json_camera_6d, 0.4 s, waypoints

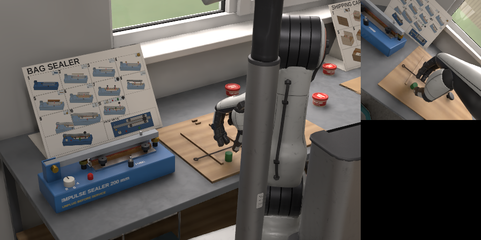R 151 70 1617, -2 88 47, -64 -37 67, 29, tips 21 41 176, 34 91 178, 9 91 178, -14 57 94, -31 56 85. Base. Camera 887, 1 -88 -47
{"arm": {"position": [0.151, 0.070, 1.617], "rotation": [-0.765, 0.288, -0.576, -0.644, -0.369, 0.670], "gripper": 0.029, "thumb": [0.021, 0.041, 0.176], "index": [0.034, 0.091, 0.178], "middle": [0.009, 0.091, 0.178], "ring": [-0.014, 0.057, 0.094], "little": [-0.031, 0.056, 0.085]}, "base": [0.000, 0.000, 0.000]}

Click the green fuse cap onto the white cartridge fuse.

{"arm": {"position": [0.152, 0.100, 1.634], "rotation": [-0.763, 0.297, -0.574, -0.646, -0.360, 0.673], "gripper": 0.029, "thumb": [0.021, 0.041, 0.176], "index": [0.034, 0.091, 0.178], "middle": [0.009, 0.092, 0.178], "ring": [-0.015, 0.057, 0.094], "little": [-0.030, 0.056, 0.085]}, "base": [0.000, 0.000, 0.000]}
